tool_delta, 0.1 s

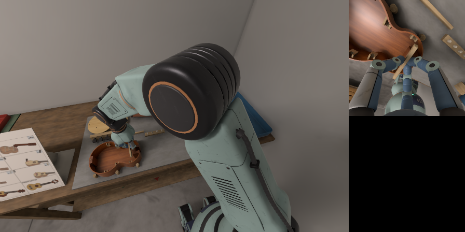R -216 565 287, 1 100 1, 94 -1 34, 4, tips 0 -13 147, 6 5 145, -7 6 145. Base. Camera 667, 0 77 64, 100 0 0

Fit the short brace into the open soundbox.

R504452500501500507496t500512494i497492496m502493498 B500500500
